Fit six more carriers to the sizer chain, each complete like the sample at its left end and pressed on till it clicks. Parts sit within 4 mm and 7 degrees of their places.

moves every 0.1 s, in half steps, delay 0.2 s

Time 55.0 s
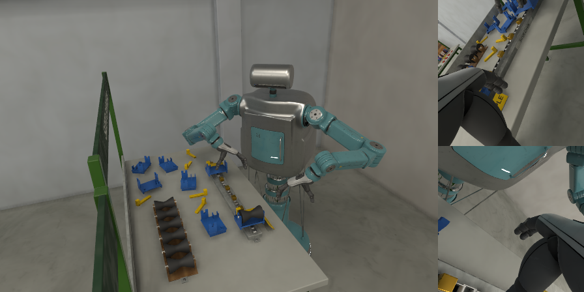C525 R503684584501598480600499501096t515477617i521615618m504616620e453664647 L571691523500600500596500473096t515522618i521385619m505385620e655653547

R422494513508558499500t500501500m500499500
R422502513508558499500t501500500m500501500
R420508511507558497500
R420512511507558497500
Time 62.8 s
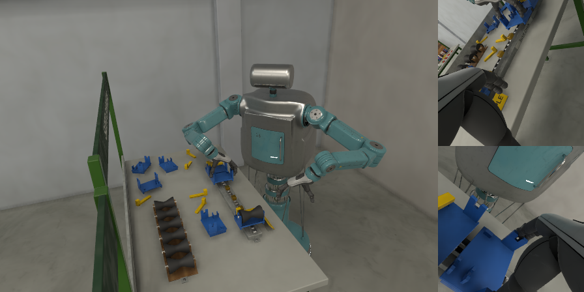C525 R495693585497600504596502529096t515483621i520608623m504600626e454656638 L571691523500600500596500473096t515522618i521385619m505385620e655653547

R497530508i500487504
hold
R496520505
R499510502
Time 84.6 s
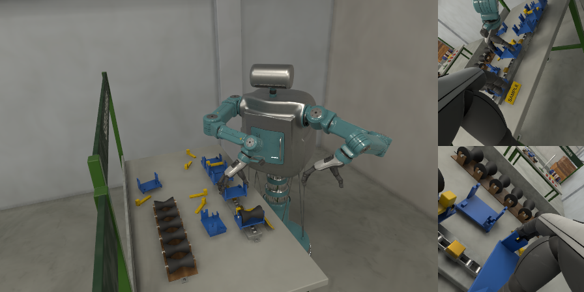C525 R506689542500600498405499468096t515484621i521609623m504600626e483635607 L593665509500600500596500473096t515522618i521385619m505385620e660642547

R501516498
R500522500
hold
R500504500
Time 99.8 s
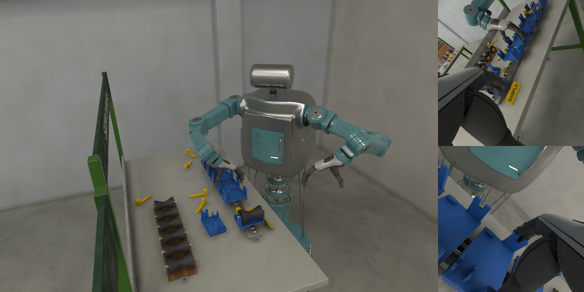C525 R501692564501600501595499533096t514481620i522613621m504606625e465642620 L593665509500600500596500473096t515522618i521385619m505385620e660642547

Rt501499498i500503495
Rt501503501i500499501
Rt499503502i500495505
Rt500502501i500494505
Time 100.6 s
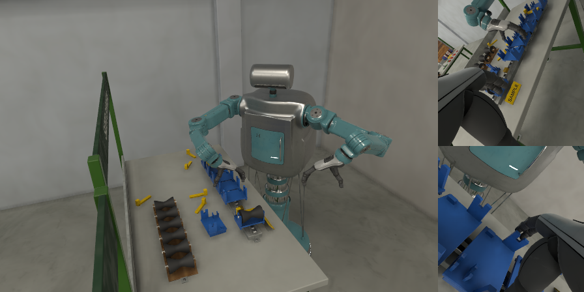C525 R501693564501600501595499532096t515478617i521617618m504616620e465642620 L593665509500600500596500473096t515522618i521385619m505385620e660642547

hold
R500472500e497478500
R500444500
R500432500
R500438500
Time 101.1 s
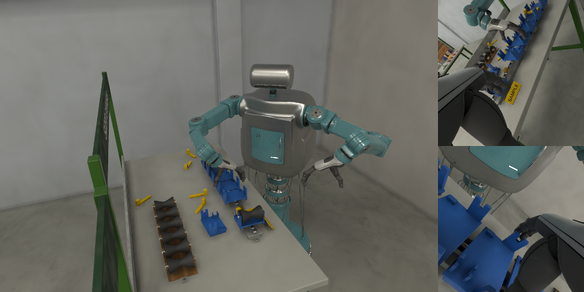C525 R501691564501600502595499532096t515479618i521614619m504616620e465641620 L593665509500600500596500473096t515522618i521385619m505385620e660642547

R500460500
hold
hold
hold
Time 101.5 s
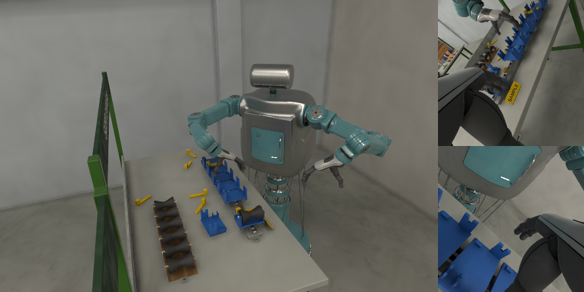C525 R501678564500600501595499532096t515479618i521614619m504616620e464635620 L593665509500600500596500473096t515522618i521385619m505385620e660642547

Rt503500500m500499500
Rt500502502i498498502m500484502
Rt500504504i496495504m500448490
Rt499508505i495492504m501436470
Rt499508504i496492504m502448456
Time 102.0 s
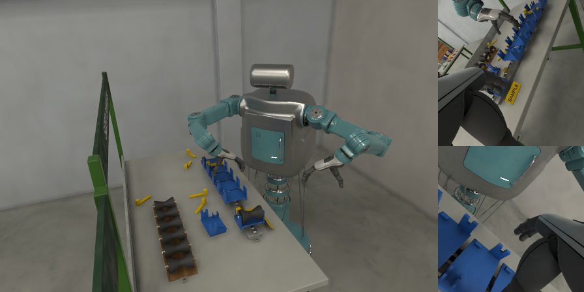C525 R501679564501600501595499532096t517480619i520614620m504607621e464635620 L593665509500600500596500473096t515522618i521385619m505385620e660642547

Ri498495502m502475463
hold
Rm501498493
hold
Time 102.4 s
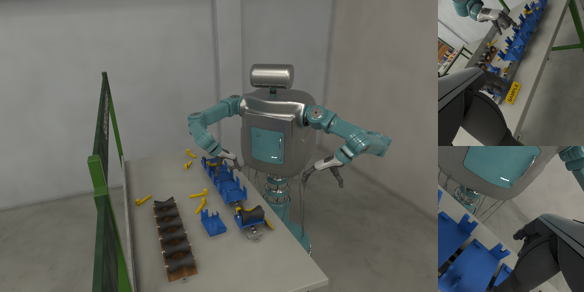C525 R501679564501600501595499532073t515487623i516606624m506545579e464635620 L593665509500600500596500473096t515522618i521385619m505385620e660642547

R497500498500510500500t500505501i500495501m500500499
R489500495500524500500t500510501i500489501
R480502493500538500500t500511501i500489501
R474502491500550500500t500513500i500487500e464496536
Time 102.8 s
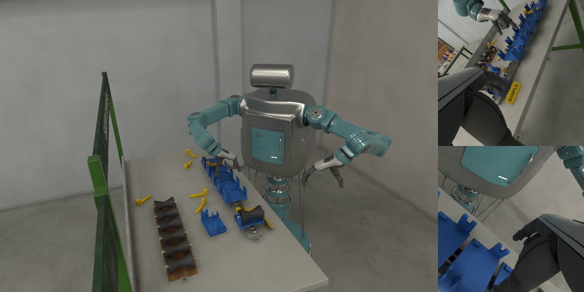C525 R501679564501600502596499528068t515491624i516602625m506544575e464635620 L593665509500600500596500473096t515522618i521385619m505385620e660642547

R475502490500554500500t500512500i500487500
R474502488499556502500t500512500i500487500
R474502488499556502500t500513500i500487500
R473502490498556499500t500512500i500488500
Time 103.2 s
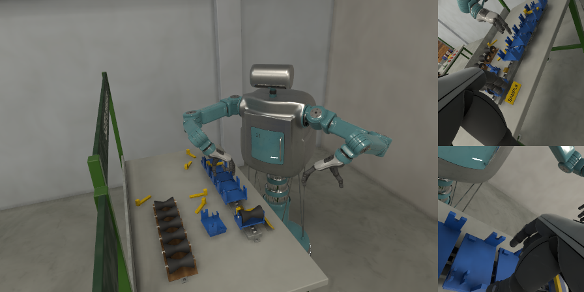C525 R495679561500600501599500488041t516507624i516584625m506544575e456635629 L593665509500600500596500473096t515522618i521385619m505385620e660642547

R474502491498556499500t500510500i500493500e471492543
R474504491500558500500t500508500i500496500e475486538
R475502490500558500500t500498500e479484536
R474502488500556500500t500504499i500491499m500500498
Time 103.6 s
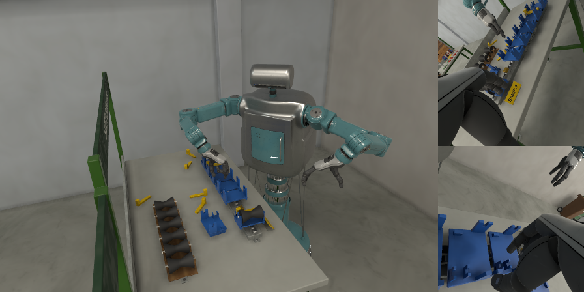C525 R490680560501600500589500454025t515519624i516573625m506544575e451634636 L593665509500600500596500473096t515522618i521385619m505385620e660642547

R474502488500556500500t500502500i500497500m500500499
R475504490500556500500t500506499i500496499
R475504490499556502500t501513498i501491498m500500498
R475504490499556502500t500501500i499500500m500500501
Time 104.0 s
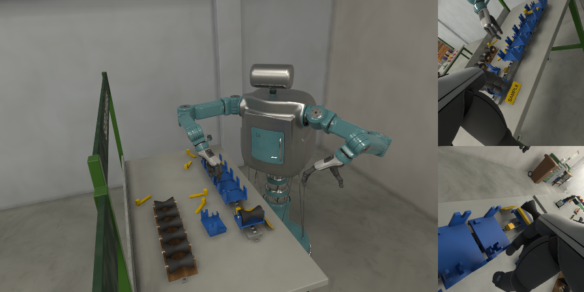C525 R485680557501600501563500422019t516522624i516568625m506544573e447631642 L593665509500600500596500473096t515522618i521385619m505385620e660642547

R474510488500558500500t500505499i500495499m500500499e498476506
R474520488500558500500t499494501i499507501m500500502
R475528490500556500500
R475530490500556500500
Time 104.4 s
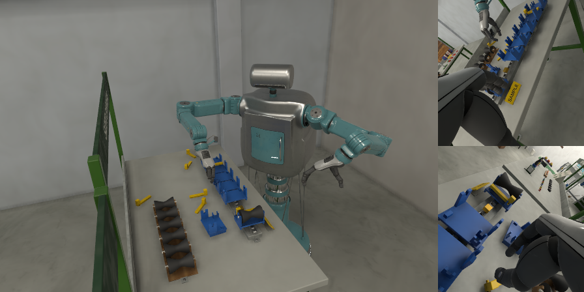C525 R479682555500600500527500404011t516528623i516565624m506544573e446627645 L593665509500600500596500473096t515522618i521385619m505385620e660642547

R475530490500554500500i500502501
R475530490500554500500
R477528491500550500500
R481524492500544500500e511508478
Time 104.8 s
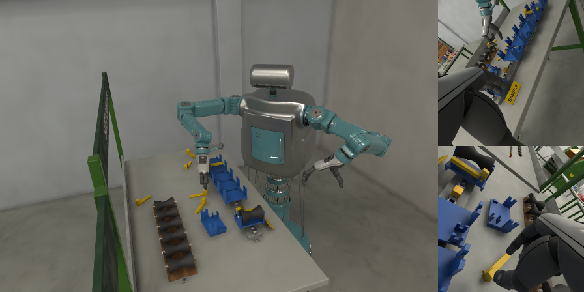C525 R474688553500600500488500401019t515523624i515570625m506544574e447627643 L593665509500600500596500473096t515522618i521385619m505385620e660642547

R486516495499532502500e509502484
R495508496
R498502499500504500500
hold
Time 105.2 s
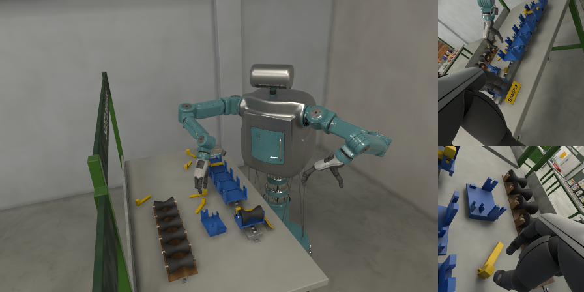C525 R471692551500600500461500408019t515523624i516570626m506544574e449629639 L593665509500600500596500473096t515522618i521385619m505385620e660642547

hold
R502528501
R502556501t500503500i500497500
R499560502t500505500i500495500
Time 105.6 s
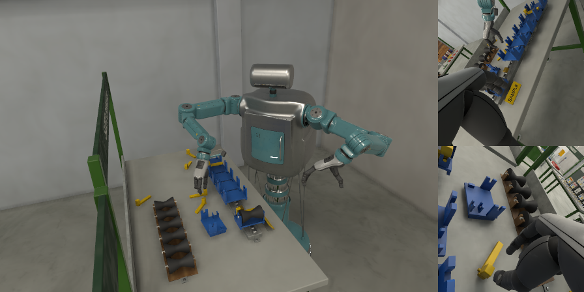C525 R470693551500600500461500408019t515523624i516570626m506544574e449629639 L593665509500600500596500473096t515522618i521385619m505385620e660642547

R500542500i500494500
R500532500t500504500i500494500
R502526501t500503500i500494500
R500516500t500503500i500494500
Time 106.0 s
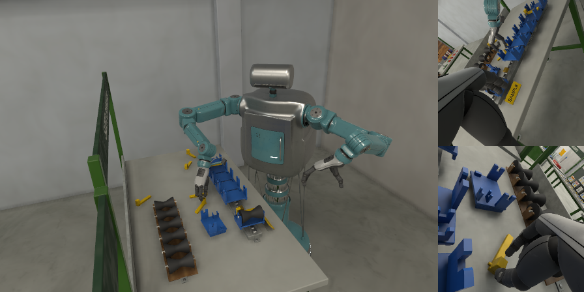C525 R471704552500600500461500408012t515528624i516566626m506544574e449635638 L593665509500600500596500473096t515522618i521385619m505385620e660642547

Rt500503500i500494500
Rt500504500i501494500
Rt500503499i501495498m500500499
Rt501508497i502491496m500500497
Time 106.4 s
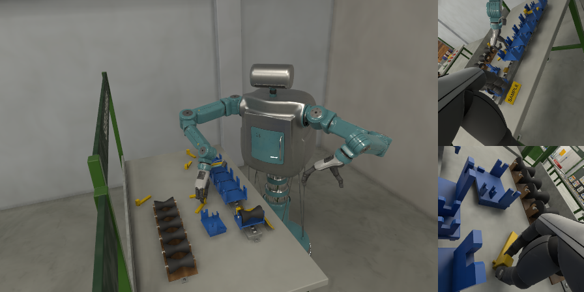C525 R471706552500600500461500408007t515530624i515560626m506544574e450637638 L593665509500600500596500473096t515522618i521385619m505385620e660642547

Rt501513496i502487495
Rm500500497
Rm500500497
Rm500500497
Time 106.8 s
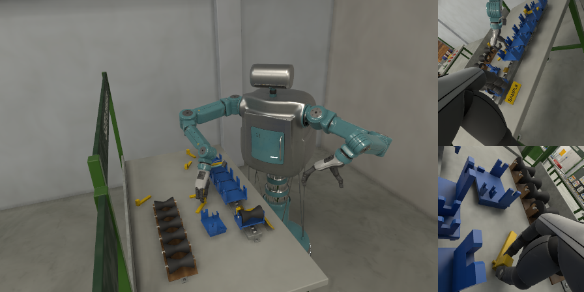C525 R471706552500600500461500408006t515530624i516558625m506544572e450637638 L593665509500600500596500473096t515522618i521385619m505385620e660642547

R499484502500498500500m500500497
R500454503500492500500e494466505
R505434506500482503500m500500497
R512438511502466504500
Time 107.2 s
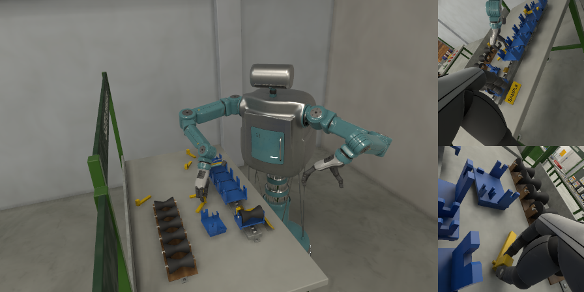C525 R470702552500600500463500407006t515531624i516558625m506544568e449635639 L593665509500600500596500473096t515522618i521385619m505385620e660642547

R514448515502454504500
R515452516501448506500m500500497
R515454516501448506500
R517454517501448506500
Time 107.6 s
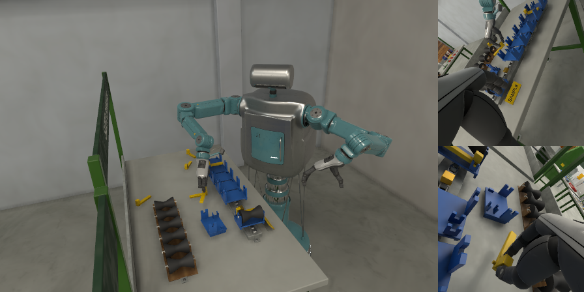C525 R473691555496600500492500400006t515531624i516558625m506544566e447627644 L593665509500600500596500473096t515522618i521385619m505385620e660642547

R514454518498448506500t502512497m500501498e492476524
R514454518498448506500e494478523
R514462518498448506500
R516472519498446506500
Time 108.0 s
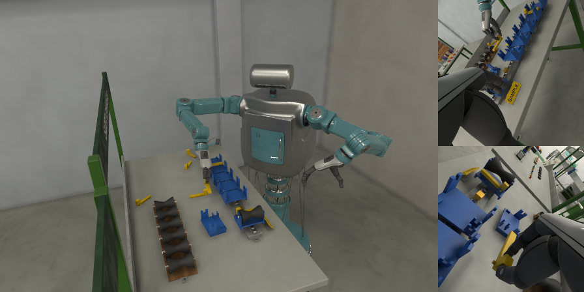C525 R476682558492600498524500403006t515531624i516558625m507545563e445624647 L593665509500600500596500473096t515522618i521385619m505385620e660642547

R516486519498444506500
R516494519496444505500
R515498521496444505500
R515500521495442504500
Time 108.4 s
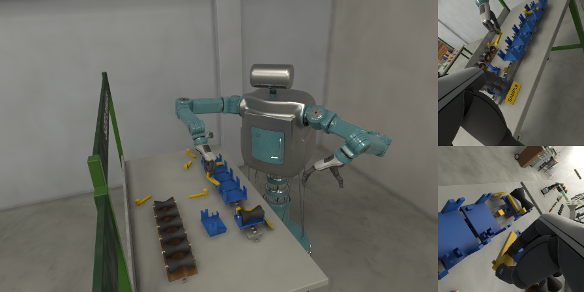C525 R479677561490599493559500419006t516531624i516559626m507545562e444624650 L593665509500600500596500473096t515522618i521385619m505385620e660642547

R515500521495442504500e501516496
R513500519495444504500e502512494
R513500519494444505500e503514490
R513502519493444503500e504516488
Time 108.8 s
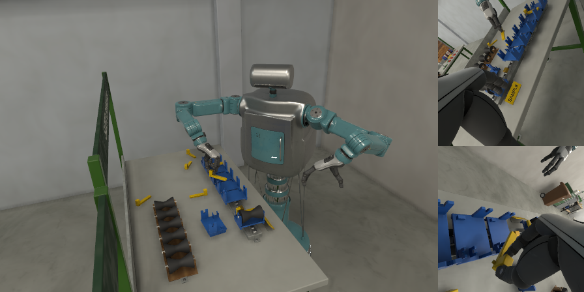C525 R482677565492599485586500449006t516531624i516559626m507545562e444628651 L593665509500600500596500473096t515522618i521385619m505385620e660642547

R516500519494444501500
R516498519493444500500
R513502519493444500500
R512502518493444500500
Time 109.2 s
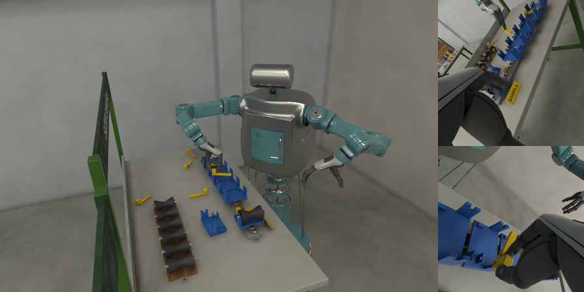C525 R486677569498598478599500487006t516531624i516559626m507545562e445631648 L593665509500600500596500473096t515522618i521385619m505385620e660642547

R511516515494454501500
R507538510497468500500e507516487
R504544505500482500500
R500526503
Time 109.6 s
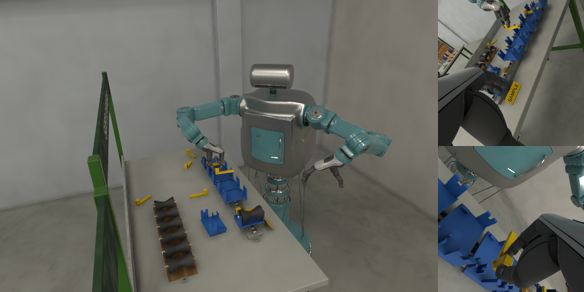C525 R488679573506596474597500523006t516531624i516559626m507545562e446634645 L593665509500600500596500473096t515522618i521385619m505385620e660642547

hold
hold
hold
R501508498500500500500
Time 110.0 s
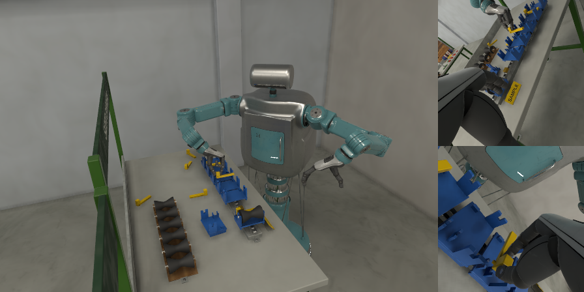C525 R489684573508596475596500528006t516531624i516559626m507545562e447637643 L593665509500600500596500473096t515522618i521385619m505385620e660642547

R503514500500498500500
R503516500
R500510500
R500508500
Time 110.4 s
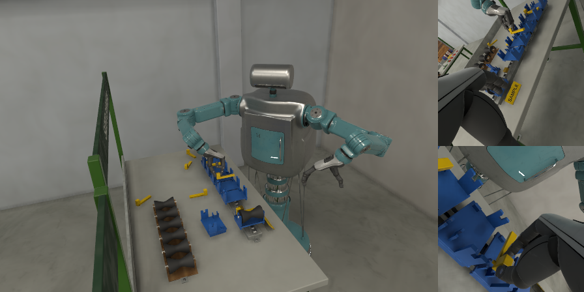C525 R489686573508596475596499529006t516531624i516559626m507545562e447637643 L593665509500600500596500473096t515522618i521385619m505385620e660642547

R500506500
R499504502
R499502504
R500504500510500503500
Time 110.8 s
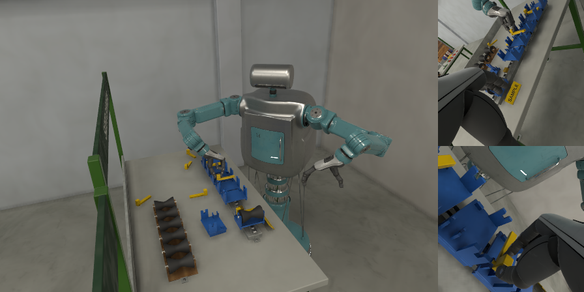C525 R489687573508596475596500529006t516531624i516559626m507545562e447638643 L593665509500600500596500473096t515522618i521385619m505385620e660642547

R502506494523500506500
R504508488530500509500
R504508488529500511500
R504510491521500508500
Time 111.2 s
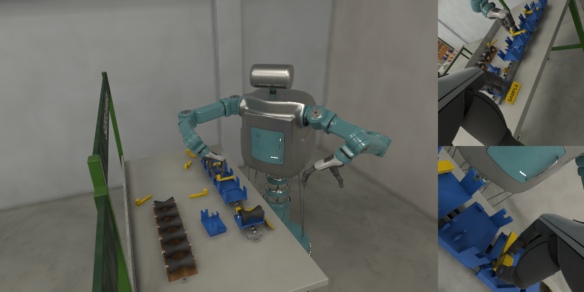C525 R489688573505599488596499529006t515531624i516559626m507545562e451638637 L593665509500600500596500473096t515522618i521385619m505385620e660642547

R502510494514500505500
hold
hold
hold
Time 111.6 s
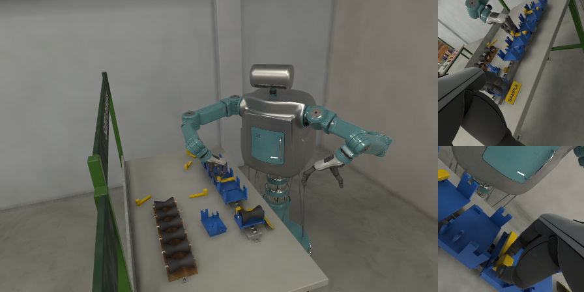C525 R489690572500600499596500529006t516531624i516559626m507545562e455637630 L593665509500600500596500473096t515522618i521385619m505385620e660642547

R500500500500500500500t501506498i501494498
Rt499500500i500499500
Rt500499500i500501500
Rt500499500i500502500
Rt501498500i500502500
Rt500497500i499503500
